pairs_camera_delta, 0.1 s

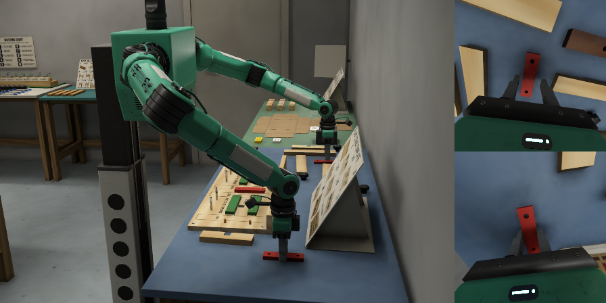R 155 283 1367, 4 96 28, 18 -28 94, 28. L 434 17 2149, 3 96 27, -14 27 -95, 46. Base. Camera 681, -3 -96 -29

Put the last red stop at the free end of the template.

R: position x=+0 y=+0 z=+0 grip=-13 | L: position x=+0 y=+2 z=+1 | base forward=+0 left=+0 turn_left=+0.0
